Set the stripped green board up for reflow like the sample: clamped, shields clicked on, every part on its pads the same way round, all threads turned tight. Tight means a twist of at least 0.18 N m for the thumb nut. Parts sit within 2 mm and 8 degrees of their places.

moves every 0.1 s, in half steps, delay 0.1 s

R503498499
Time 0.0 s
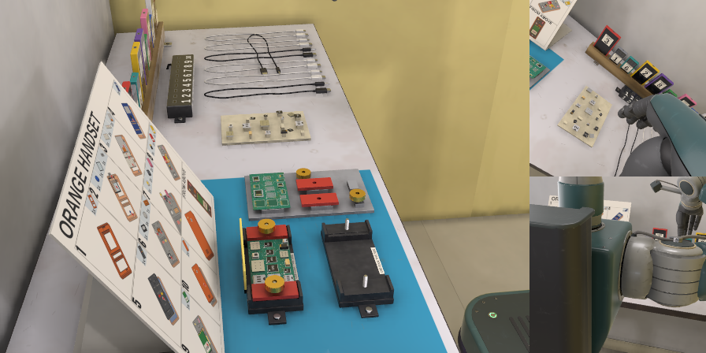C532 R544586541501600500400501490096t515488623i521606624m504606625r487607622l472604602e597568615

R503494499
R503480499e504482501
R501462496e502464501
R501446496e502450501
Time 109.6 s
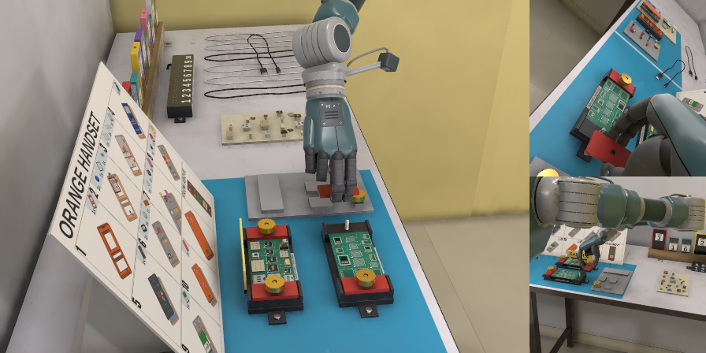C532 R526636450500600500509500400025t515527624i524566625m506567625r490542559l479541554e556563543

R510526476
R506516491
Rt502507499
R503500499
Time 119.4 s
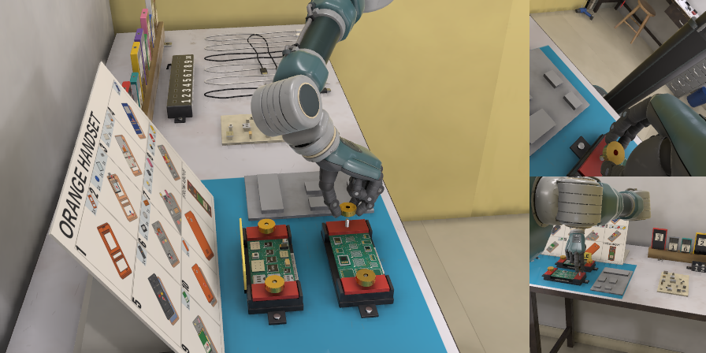C532 R528639444500600500593500536018t515529624i524561625m506563625r490543556l478541551e538565500

R503500499500500500500
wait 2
R503502497
R505506498
hold
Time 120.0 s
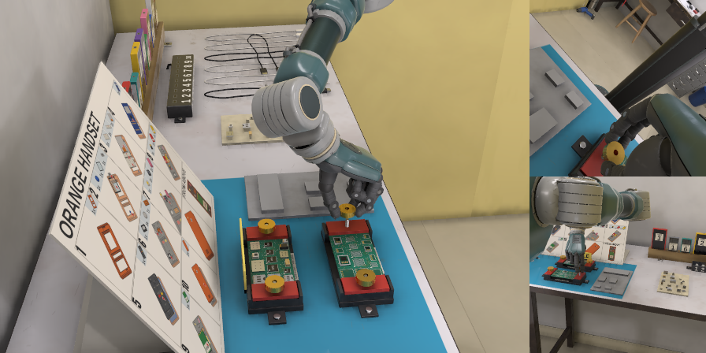C532 R528639444500600500593500536018t515529624i524561625m506563625r490543556l478541551e538566500

hold
Rt500511497
hold
hold
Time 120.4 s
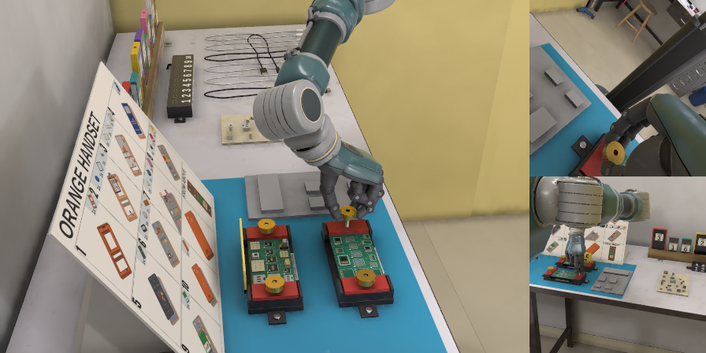C532 R528640444500600500593500536018t515529624i524561625m506563625r490543556l478541551e538566500

R500498500
hold
hold
hold
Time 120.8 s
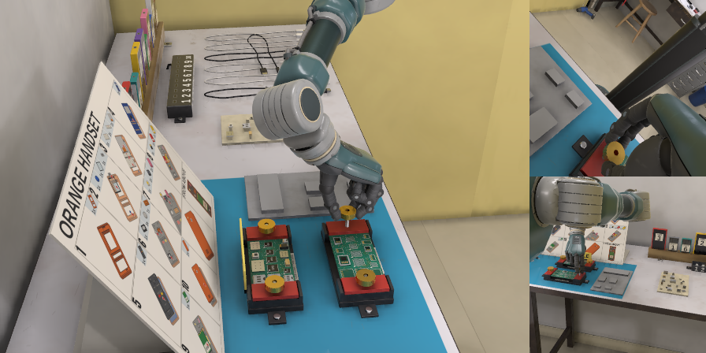C532 R528640444500600500593500535018t515529624i524561625m506563625r490543556l478541551e538566500

hold
R504498500
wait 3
R501504496
R501510496
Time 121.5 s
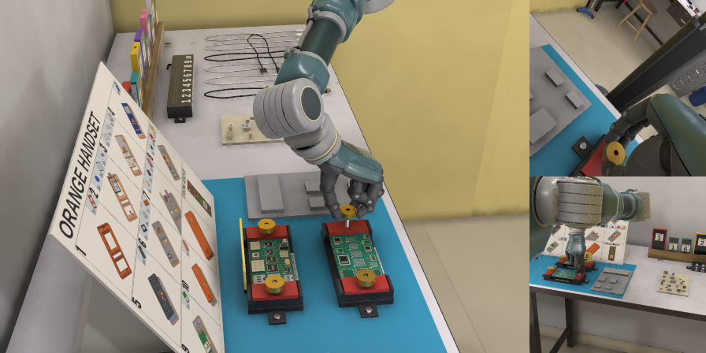C532 R528640444500600500593500536018t515529624i524561625m506563625r490543556l478541551e538566501

R503514499
R503514499
hold
hold
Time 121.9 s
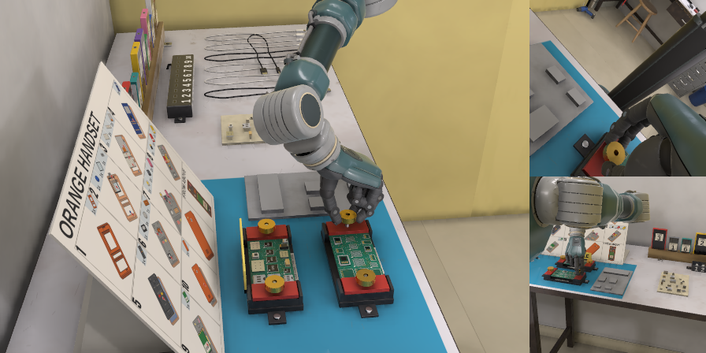C532 R528642444500600500594500535018t514529624i524561625m506563625r490543556l478541551e538567500

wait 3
R502498501
hold
hold
R502498501500548500500t502513497m500494498e505502530
R504500501500596500500t502514496i498494498m500493497
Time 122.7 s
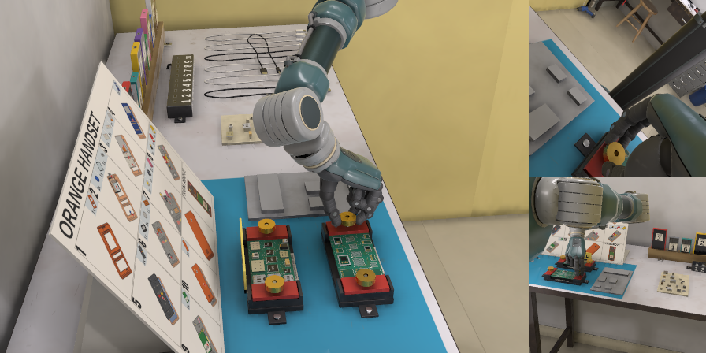C532 R528643444500600500593500536018t514529624i524560625m506563625r490543556l478541551e538568500

R504500501498626499500t502515496e525514594
R504500500498628499500t503514496
R503498497500628500500
R503498497500626500500m500492497e546500602
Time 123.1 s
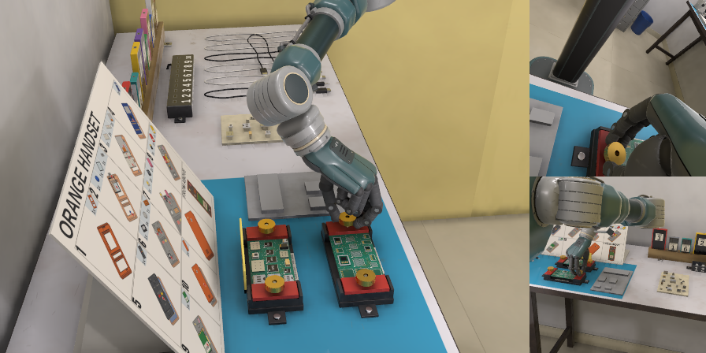C532 R529643444500600500593500463017t513530624i523560625m506563625r490543556l478541551e542570516

R503498497498620499500
R501498496497610501500e536472577
R501498496497596501500
R501498498497580501500
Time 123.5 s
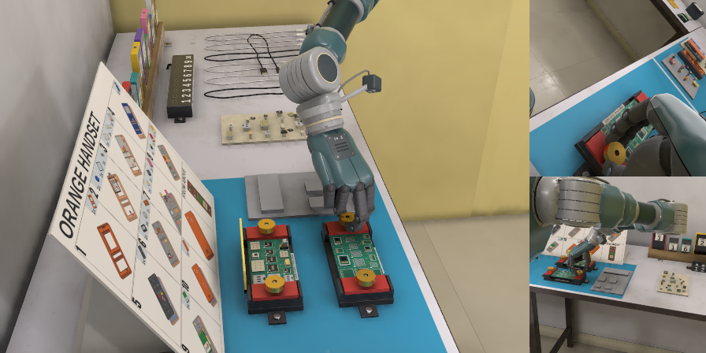C532 R529643443500600501536501407017t513530624i523560625m507564625r490543556l478541551e551568534

R501498498498570499500e508468523
R501498496500566500500
R501498496500566500500
R503498497500566500500
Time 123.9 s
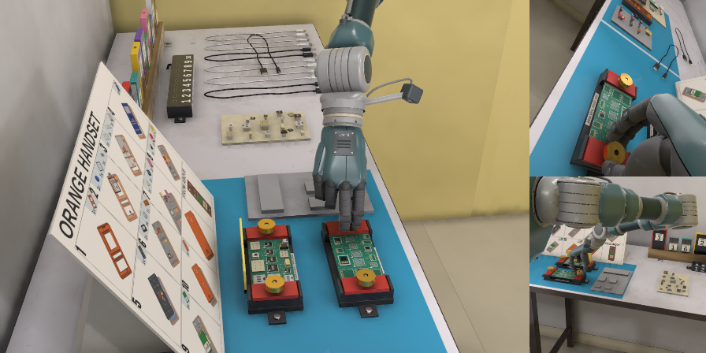C532 R529643443500600500486501401017t514530624i524561625m507563625r490543556l478541551e552562539

R501498496500570500500
R501500496500574500500
R499500497499590502500
R499500497499608502500e508578464
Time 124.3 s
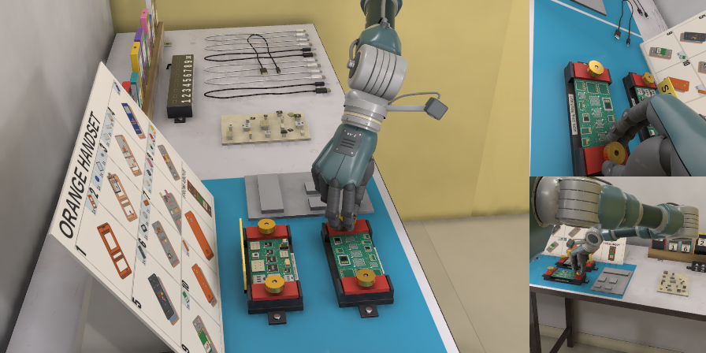C532 R529643443501600500442501419017t514530624i524561625m507563625r490543556l478541551e557571541

R499498497500622500500
R497498497500626500500
R499498497500628500500e486576395
R498498499502624501500
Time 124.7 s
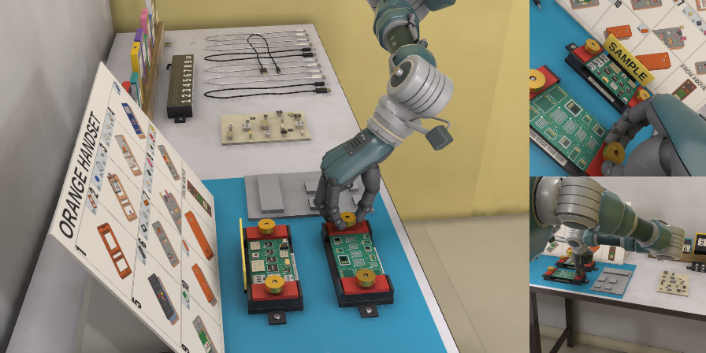C532 R528643443501600499401501484017t515530624i523560625m507563625r490543556l478541551e557588530

R501498498502588501500
R503496499502542501500
hold
hold
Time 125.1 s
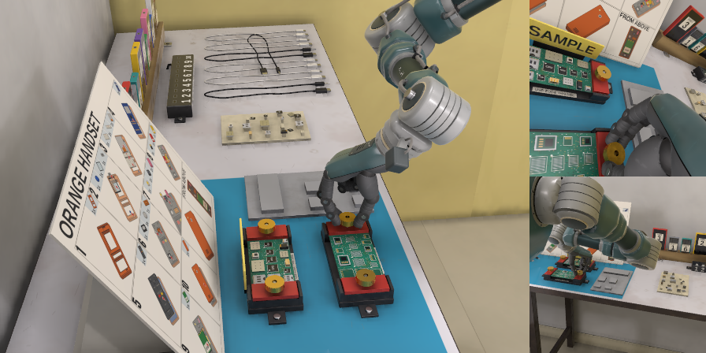C532 R528643443500600499410500544017t514529624i523560625m507563625r490543556l478541551e557598515

R503498499t503512497i499495499
R501500498500496500500t501505499i500498500m500497499
Rt500499500i500500499m500501500
R503498499500488500500i500501500
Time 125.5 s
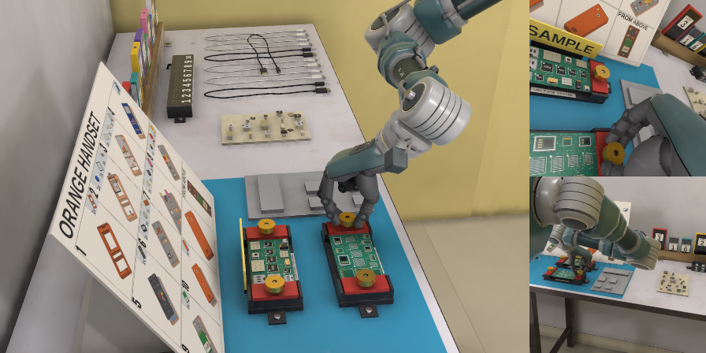C532 R528643443500600500410500544018t515529624i524561626m507563625r490543556l478541551e557598515

R503498499503450499500t500499500i500502500m500502500e495468545
R503498499502406501500t500498500i500502500m500502500
R504498500500380500500t499496500i500505500m500505500e507424608
R504500500500372500500t499495500i500507500m500505500r500499502l501498503
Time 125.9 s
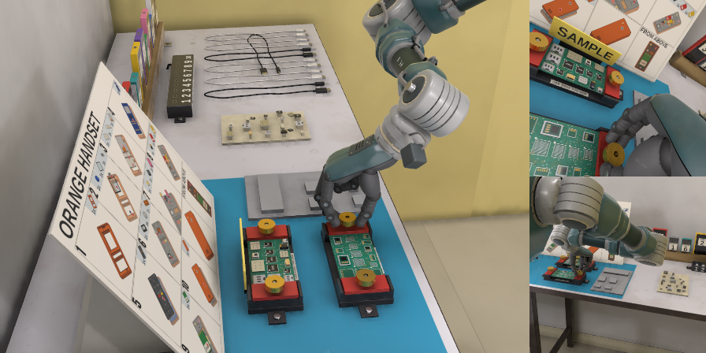C532 R528643442500600500401500513023t516526624i524563626m507565625r490543556l478541551e556592523

R504500500500374500500t500497500i500506500r500498506l501498505
R505498498500378500500t500499500r500499504l500499504e505414564
R504496500498396499500m499501500r500497504l500500502
R501496498498414499500r500498504l500500502
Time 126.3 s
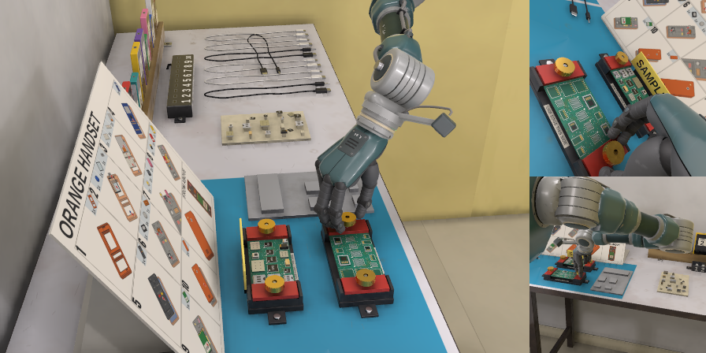C532 R529643443500600501426501433032t515523624i524570625m507570625r490541561l478539555e558577539

R503500497498426499500e472426495
R503498499498430499500
R500498500500436500500r500501501l500500502
R500498500499440502500r500501501
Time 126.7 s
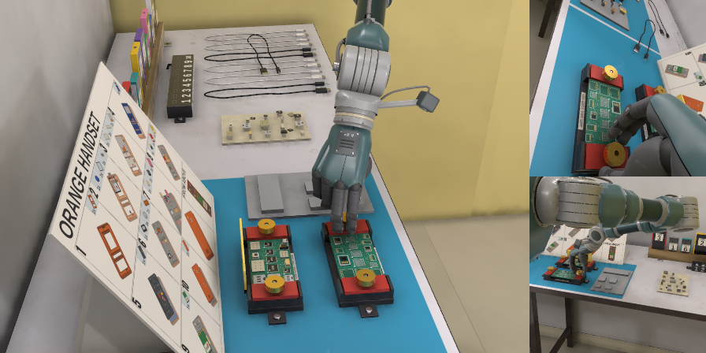C532 R529643443500600501472501404033t515523624i524570625m506571625r490539564l478539557e553562539

R503500499499442502500r500501501e493510486
R503498499500438500500r500500501l501500501e502544490
R504500501501422498500r500500501e502568479
R504500501500402500500
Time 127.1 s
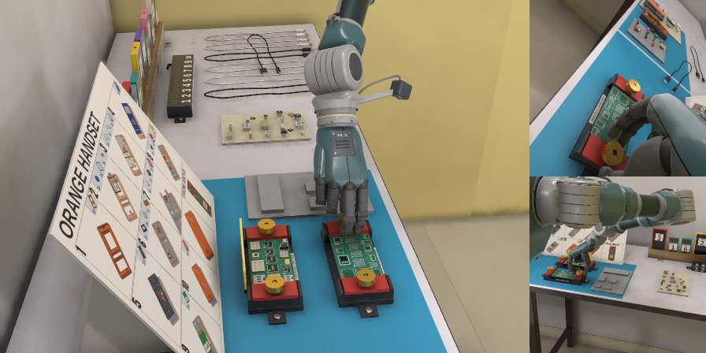C532 R529643443499600500513500401033t515523624i524570625m506571625r490540565l478539559e550561536

R503500499500386500500
R501498498502378501500
R501500498502374501500e455500396
R501498498502374501500t500501500i500499500m500498500
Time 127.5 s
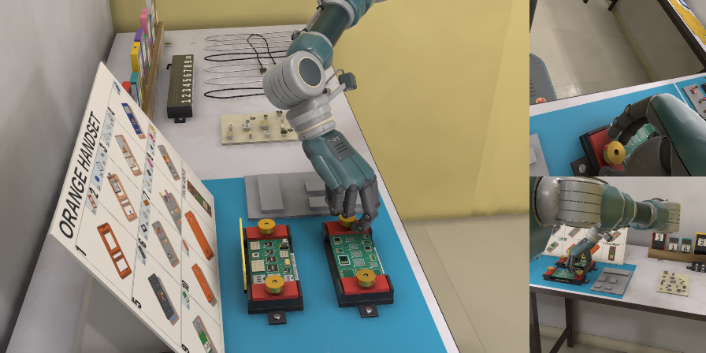C532 R529643444500600500576500435033t515523624i524570625m506571625r490540566l479539559e546570524

R500498500501372503500t500507500i500493500m500493500e465484393
R500500500501374503500t500512500i500488500m500488500
R498500499504408501500t500504499i500498499m500498499
R500500500504456501500t501508498i499498499m500498498r500501498l500500498
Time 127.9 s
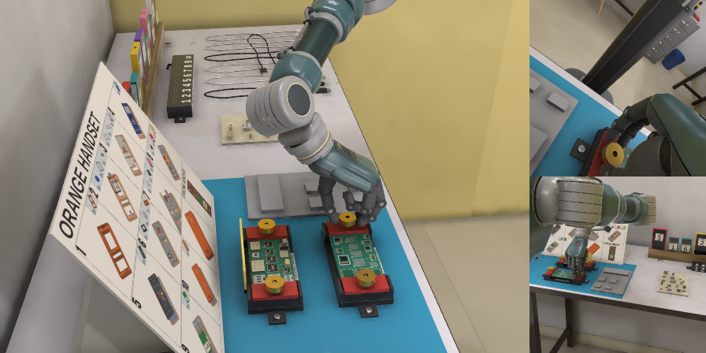C532 R528642444500600498599500517021t515528625i524564626m506564626r490540566l479539559e539568504

Rt500511496i499498498m500497497r500500497
R502500501501504503500t500508498i499498499m500497499l501500497
R503500499502538501500r500500497e504502521
R504500500500584500500t500508498i500499500r500500497l501501498
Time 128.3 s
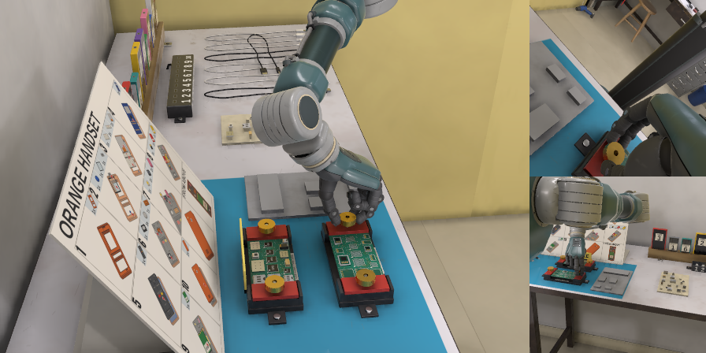C532 R528643444500600500594500534018t516530624i523562624m506564624r490540564l479539557e538567500

R504500501500616500500r500500497l500500498e520508585
R504500500500626500500t501509498i500497500m500496499r500500497l500500498
R503498497500626500500t502510497m500495498r500500497l500500498
R503500497499626502500t503512497i499496499m500494498l500501498e546502606
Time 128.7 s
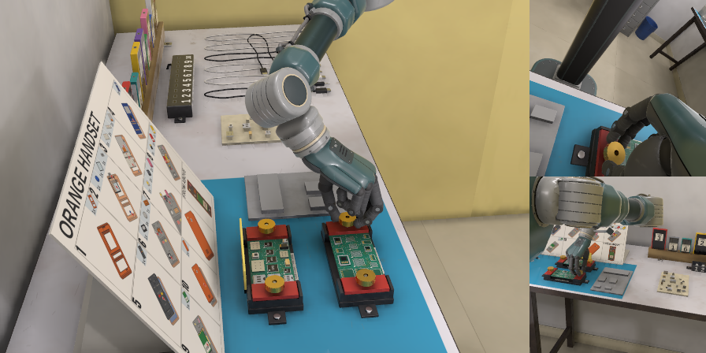C532 R528643444500600500594500467018t514530624i523562625m506564625r490540560l479540554e542569514

R503500497499620502500m500493498r500501498l500501498
R503498497497612501500e538480578
R501500496497600501500t502512497i499495499r499501498l500501499e526466558
R501498496497584501500r499501499l500501499
